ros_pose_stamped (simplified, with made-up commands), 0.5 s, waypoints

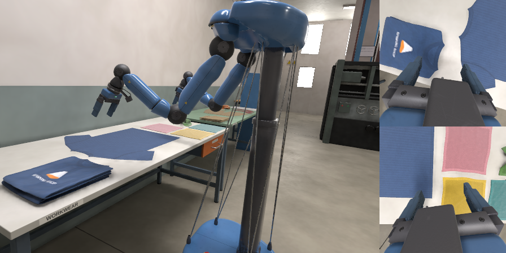R 623 -322 1073, 43 -5 -90, 21 -97 15, 94. L 569 459 1068, 40 16 -90, 12 -99 -12, 93. Base. Camera -322 1260 1266, 45 -87 -20, -88 -47 7
right_pose: {position: {x: 0.6225, y: -0.3216, z: 1.0728}, orientation: {x: 0.968, y: 0.119, z: 0.214, w: 0.052}}
right_gripper: {position: 0.0940}
left_pose: {position: {x: 0.5687, y: 0.4585, z: 1.0679}, orientation: {x: -0.974, y: -0.046, z: -0.208, w: 0.071}}
left_gripper: {position: 0.0931}
base: {forward: 0.0000, left: 0.0000, turn_left: 0.000}

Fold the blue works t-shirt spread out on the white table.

right_pose: {position: {x: 0.6217, y: -0.3053, z: 1.0113}, orientation: {x: 0.905, y: 0.394, z: 0.140, w: 0.075}}
right_gripper: {position: 0.0356}
left_pose: {position: {x: 0.5564, y: 0.3919, z: 1.0015}, orientation: {x: -0.965, y: 0.206, z: -0.144, w: 0.071}}
left_gripper: {position: 0.0360}
base: {forward: 0.0001, left: 0.0001, turn_left: 0.000}
